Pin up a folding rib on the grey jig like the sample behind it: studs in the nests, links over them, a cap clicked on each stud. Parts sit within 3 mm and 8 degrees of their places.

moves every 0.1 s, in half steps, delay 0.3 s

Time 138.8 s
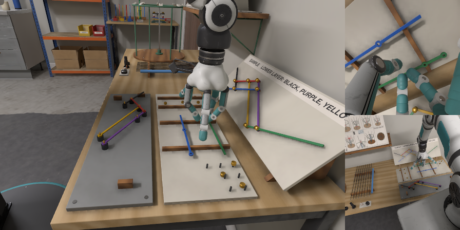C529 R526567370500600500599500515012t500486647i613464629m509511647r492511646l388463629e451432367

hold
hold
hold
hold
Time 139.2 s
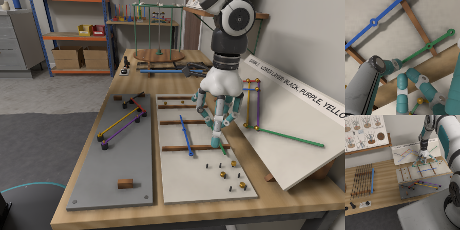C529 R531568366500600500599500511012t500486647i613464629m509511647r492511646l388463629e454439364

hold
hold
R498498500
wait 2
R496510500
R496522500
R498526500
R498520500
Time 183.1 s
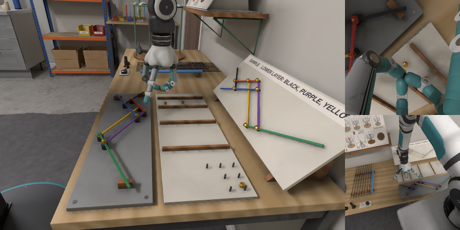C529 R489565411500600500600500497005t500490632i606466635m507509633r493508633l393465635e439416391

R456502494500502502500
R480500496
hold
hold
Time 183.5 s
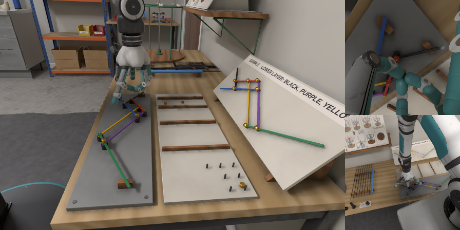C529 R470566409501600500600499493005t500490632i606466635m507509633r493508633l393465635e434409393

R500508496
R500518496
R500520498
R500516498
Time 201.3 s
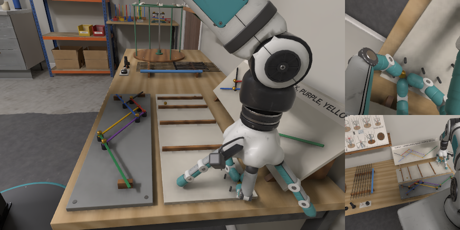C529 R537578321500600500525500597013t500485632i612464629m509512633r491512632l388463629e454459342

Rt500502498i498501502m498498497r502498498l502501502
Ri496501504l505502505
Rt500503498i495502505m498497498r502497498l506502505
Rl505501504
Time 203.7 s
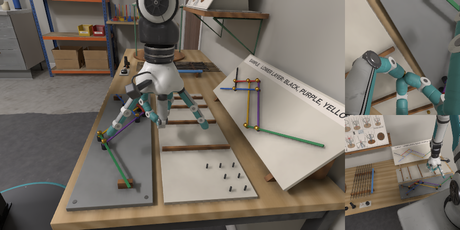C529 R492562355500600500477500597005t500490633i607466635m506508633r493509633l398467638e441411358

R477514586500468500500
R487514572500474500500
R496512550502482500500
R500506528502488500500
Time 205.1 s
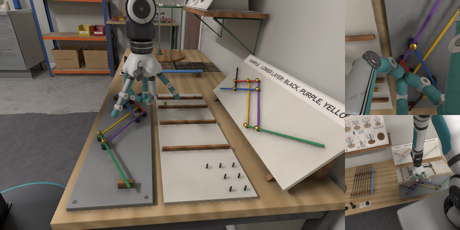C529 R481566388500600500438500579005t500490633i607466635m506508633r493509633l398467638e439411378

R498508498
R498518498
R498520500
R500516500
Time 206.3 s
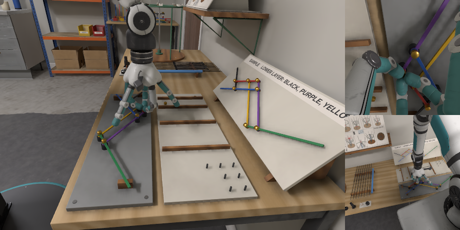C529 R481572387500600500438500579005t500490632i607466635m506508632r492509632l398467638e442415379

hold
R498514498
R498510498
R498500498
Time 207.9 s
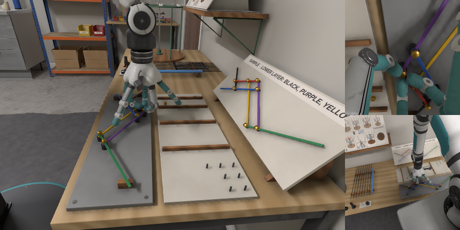C529 R481572387500600500438500579012t500486632i608465634m509511632r491511632l391465633e442415379

R510482508500494498500
R528482524500486496500i501500499
R548486542500476494500
R566492558498468492500
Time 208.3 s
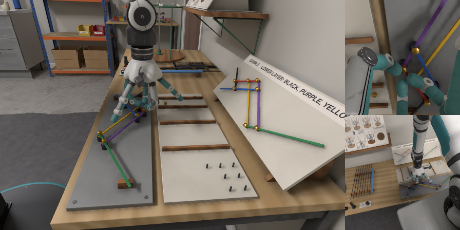C529 R481569388500600500437500578014t500485633i612463630m509512632r491512632l388464630e441414379

R577496569496464490500
R581498573496462488500
R583500573498468488500
R583504573498478488500
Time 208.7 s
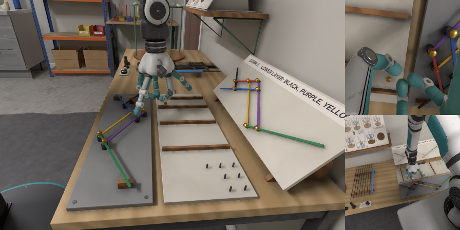C529 R493567398505600499424505564014t500485633i613464629m509512632r491512632l388463629e441415383

R579508571498486486500
R573510567498494488500
R564512556500498490500
R544510536502500492500
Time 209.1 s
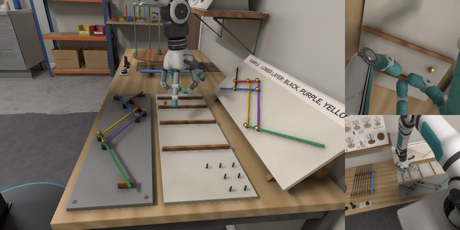C529 R512568415514599498413513547014t500485633i613463629m509512632r491512632l388463629e444425391

R524506520
hold
R502500500500500498500
hold
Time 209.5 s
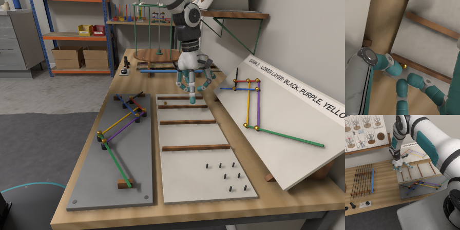C529 R524571425520598498413518545014t500485633i613464629m509512632r491512632l388463629e446436397

R498498498
R502500498
R514508498
R520516498
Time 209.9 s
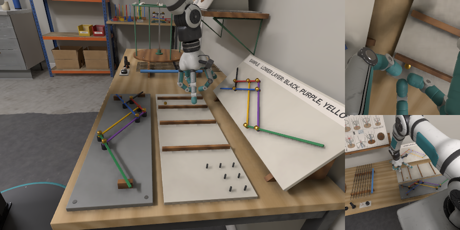C529 R525571426521598498413519545014t500485633i613464629m509512632r491512632l388463629e446438398

R512518498
R502514498
R498508500
R498506502
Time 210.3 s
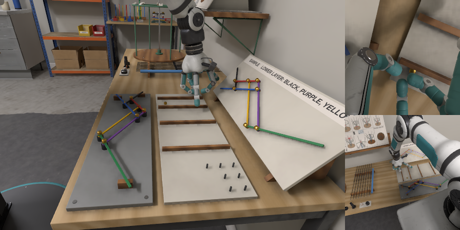C529 R528574426521598498413519545014t500485633i613464629m509512632r491512632l388463629e447441397

R498502506
R498500508m500501501
R498500510
R496500510m500502502
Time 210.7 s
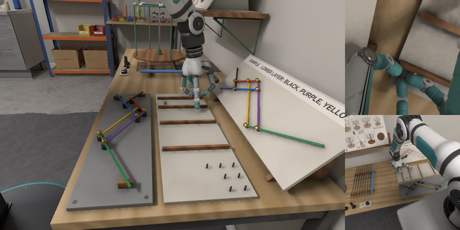C529 R528576427521598498413519545013t500485633i613464629m509511631r491512632l388463629e447444398

R496498512
R498496510m501503502
R498492504m501503502
R494484498
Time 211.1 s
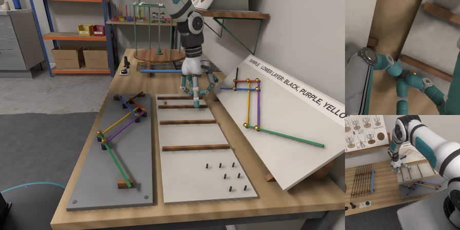C529 R528576429521598498413519545013t500485633i613464629m508511631r491512632l388463629e447445399

R484476496m501501501
R478476496m500499500
R486482498m500499499
R494490498
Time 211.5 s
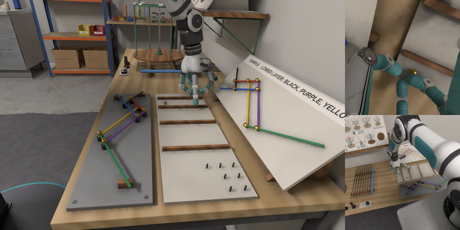C529 R527574430521598498413519545015t500485633i613464629m509514633r491512632l388463629e446444400

hold
hold
R496512494500500504500
R494524492502500508500
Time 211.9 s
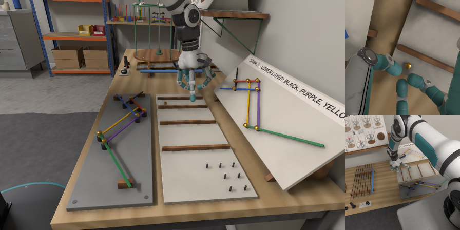C529 R524571430521598498413519545014t500485633i613464629m509513633r491512632l388463629e445438400

R496526494
R498520498500500502500
R500512498
R498506498
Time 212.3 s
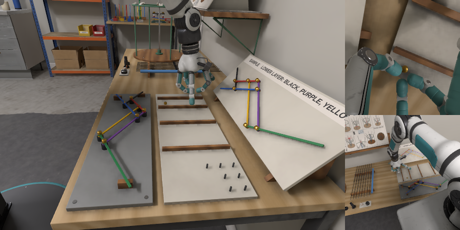C529 R524575429517598499412516545014t500485633i613464629m509513632r491512632l388463629e446441399

hold
hold
Rt500502500m499499500r501499500
R500498498t500505500m497496500r503497500
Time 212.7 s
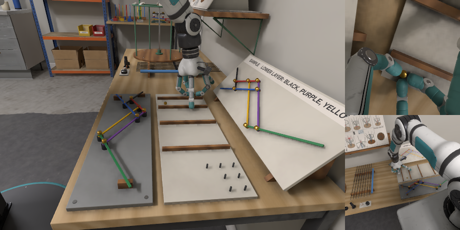C529 R524578429517599498412516545014t500485633i613464629m509513632r491512632l388463629e447444399

Rt500505500
Rt500505500m497496500r503496500
Rt500505500m497496500r503496500
Rt500501499m499499499r501500499
Rt500502497i496501503m499498497r501499497l503501503
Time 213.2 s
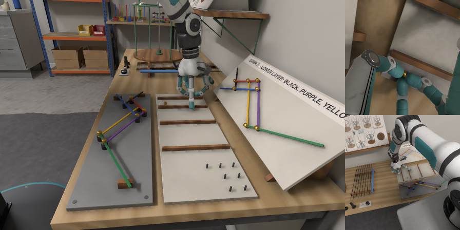C529 R524578429517599498412516545007t500489633i613464629m507510633r493509633l388463629e447444399

Ri494502505l504501504
Ri494502505m499499498r501499499l505502504
Rm499499499l506502505
Ri496501504l506502504
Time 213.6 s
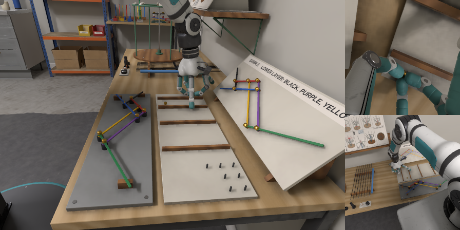C529 R524577429517599498412516545005t500490633i610464631m507509633r493509632l389464630e447444399

R498496498i495501504l505501504
R498488500
R498476500i498501502r502499499l502501502
R496462496i497502502
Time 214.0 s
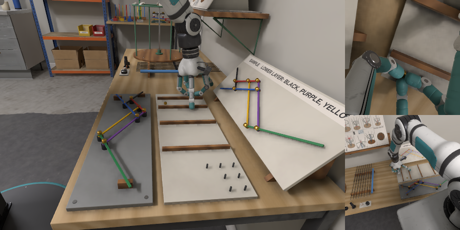C529 R524577429517599498412516545006t500490632i608465634m507509632r493508632l396466636e447444399

R490454492500498500500
R474454480500494502500i499500500
R454462464500490506500i498500501
R432476447498484508500
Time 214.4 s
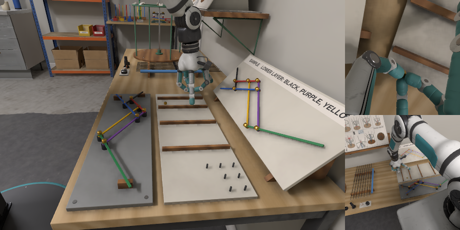C529 R523572429517599498412516545005t500490632i604466637m507509632r493509632l398467638e446440399

R416490437498480510500
R409496433498478510500
R409498433498478510500
R409500433498480510500
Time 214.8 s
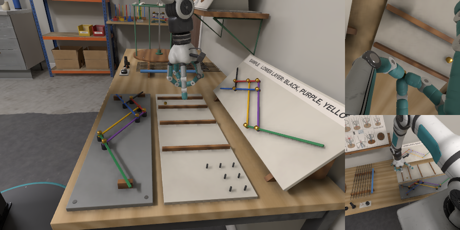C529 R511565421513599499408513536005t500490632i602467638m507509632r493509632l398467638e443427396

R409502433500480510500
R414502437500480510500
R424502443500482510500
R444502458500486508500
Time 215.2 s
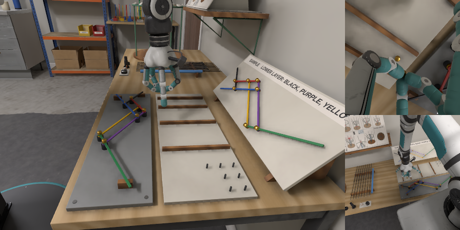C529 R491565407506600499402506521005t500490632i601467638m507509632r493509632l398467638e439416390

R466502474500492504500
R482500488
hold
hold
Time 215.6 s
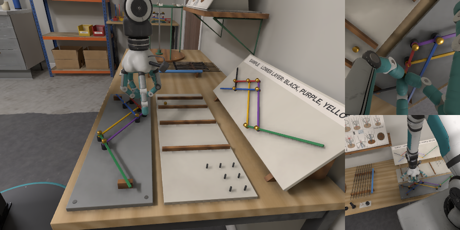C529 R477566396501600500400501509005t500490632i601467638m507509632r493509632l398467638e438410384

hold
R498510498t500501499m498498498
R498520496
R500522496
R500516498
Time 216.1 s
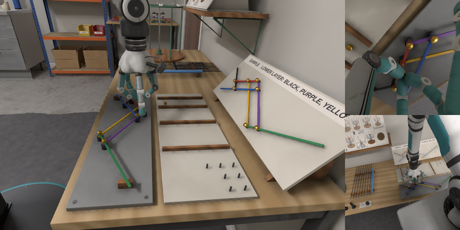C529 R476566395500600500400500508005t500490632i601467638m507509632r493509632l398467638e437410384

R498510500
R498508500
R500508498
R500510498
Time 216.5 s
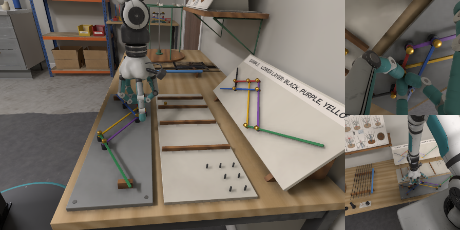C529 R476571395500600500400500508005t500490632i601467638m507509632r493509632l398467638e440413384

R498514498
R498516498
R498516498
hold
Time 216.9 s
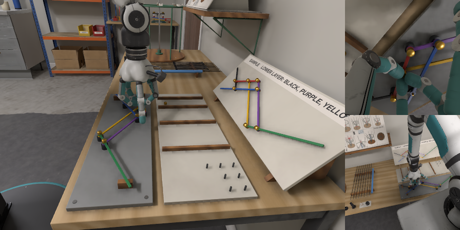C529 R476572395500600500400500508005t500490632i601467638m507509632r493508632l398467638e441415385

hold
R498504498
R498494498m499499500r501499500
R498494498t500501500
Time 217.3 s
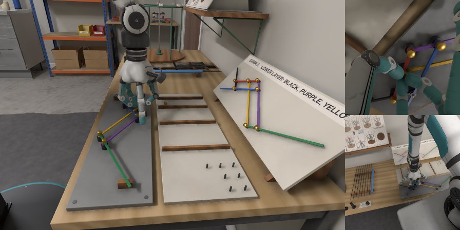C529 R476573395501600500400501508006t500490631i601467638m507509631r493509631l398467638e441415385

Rt500500499m500500499r500500499
Rt500499499m501501499r499501499
Rt500498499
Rm501501500r499502500
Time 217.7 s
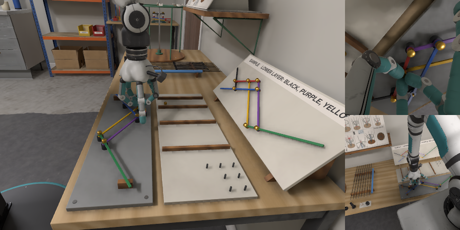C529 R476572395500600500400500508006t500490632i601467638m507509632r493509632l398467638e440415385

R498496498
R498494498
R500490498
R502484500500498500500
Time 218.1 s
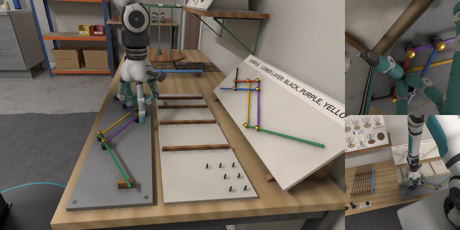C529 R476572395500600500400500508009t500488631i601467638m508510631r492510631l398467638e440414385

R508482506
R530486522500494500500t500499500i501500499l499500499
R554494540500490500500t500498501i506498496m500501501r500501501l494498495
R572504555500486500500i508498494m500502501l492497493
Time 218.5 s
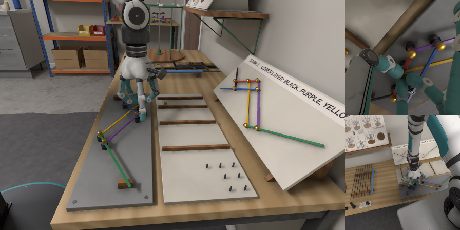C529 R476570396500600500400500507010t500488631i601467638m508510631r491511631l398467638e440413384

R580510561500486500500t500498501i508498494l492497493
R564512546500488500500t500499501i506498495l494498495
R538508528t500499501m501501501
R516502512502496498500
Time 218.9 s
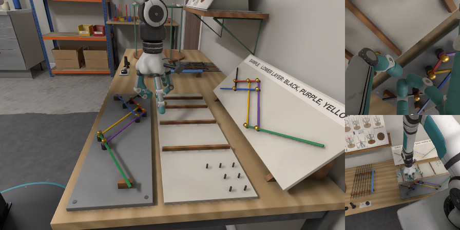C529 R489570405500600500400500499012t500486631i608465634m508511632r492511632l392465633e441417388

hold
hold
hold
R500512494r499501501
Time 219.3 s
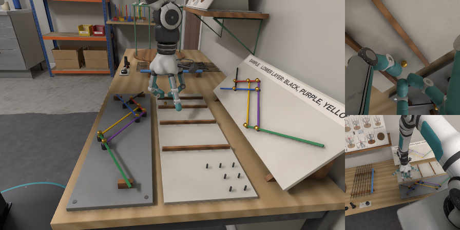C529 R496571411500600500400500494013t500485632i613463629m509512633r492511632l388464629e443424391

R500524492
R498526494
R498520496
R500512498
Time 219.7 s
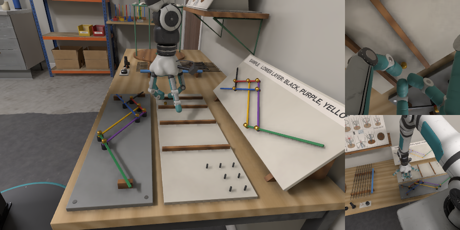C529 R496573411500600500400500494014t500485632i613463629m509512633r491512632l388464629e444424391

R500506498
R498502498
hold
hold
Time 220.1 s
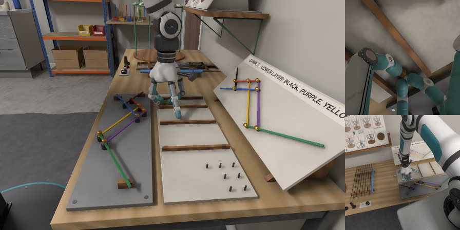C529 R497577410500600500400500494014t500485632i613463629m509512633r491512633l388464629e445428391

Rt500501500m499499500r501499500
Rt500505500m497496500r503496500
hold
Rt500505500m497496500r503496500
Rt500500501m499499500
Rt500502499m498498498r502498498l501500501
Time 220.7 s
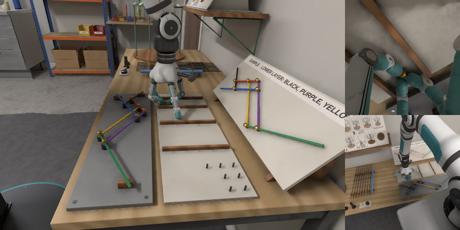C529 R496578410500600500400500494011t500487632i613463629m508511633r492511633l388464629e445429391

Rt500502497i497501503m498498497r502498497l505502504
Ri496502504l506502505
Rt500502498i496502504l506502505
Ri497501503r501499499l504501504
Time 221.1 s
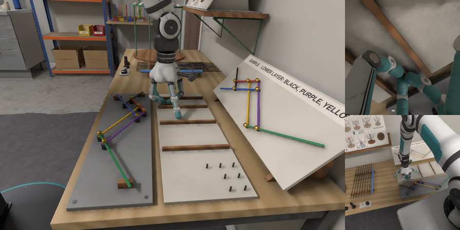C529 R496578410500600500400500494006t500489633i612463630m507509633r493509634l388464630e445428391

Rl505501504
R500498498
R500488498i499500501l500501500
R498476498r502499499l500501500
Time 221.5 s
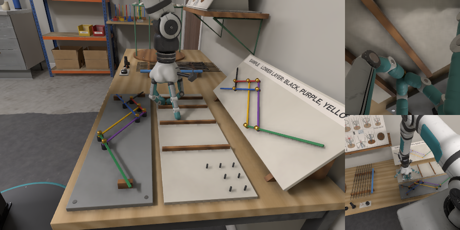C529 R496578410500600500400500494005t500490632i608465634m507509632r493508632l394466635e445428391

R494462498500502500500l501500500
R488454496500506500500t500501500
R468454490500514500500
R444462482500522502500
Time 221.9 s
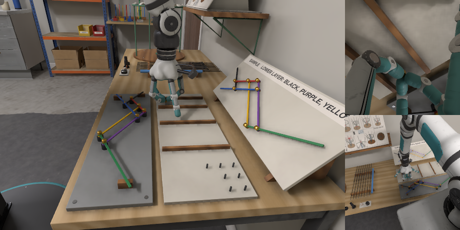C529 R496574410500600500400500495005t500490632i607465635m507509632r493508632l397467637e445426391

R418478471500532502500
R400492467500540500500
R398500467500542500500
R408502469500538500500
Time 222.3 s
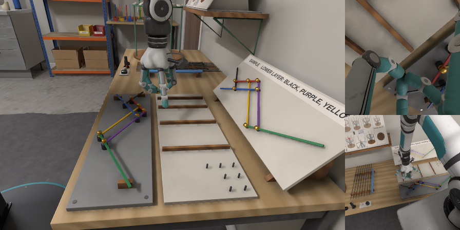C529 R488566408500600500400500508005t500490632i606465635m507509632r493508632l398467638e440416390

R432504477500528500500
R458502486500518502500
R480500492500508502500
hold
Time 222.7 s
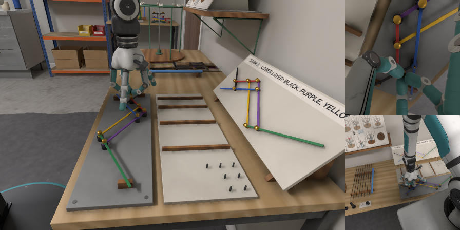C529 R467566401501600500407501536005t500490632i606465635m507509632r493508632l398467638e435408388

hold
hold
R498510498
R498520498
R500520498
